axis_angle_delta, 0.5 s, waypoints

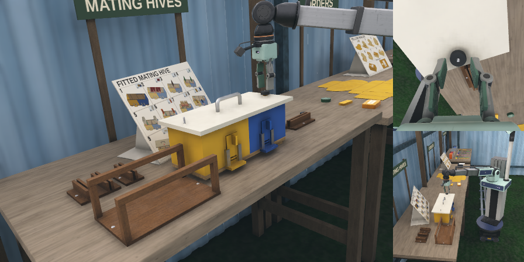R 750 -263 193, 0 0 -100, 18 -98 0, 40. Camera 1206 748 408, -19 -93 -31, -97 23 -10

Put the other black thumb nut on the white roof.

position: -4.9 -3.3 -1.3; rotation: 0.00 0.00 1.00 33.6; gripper: 5.4
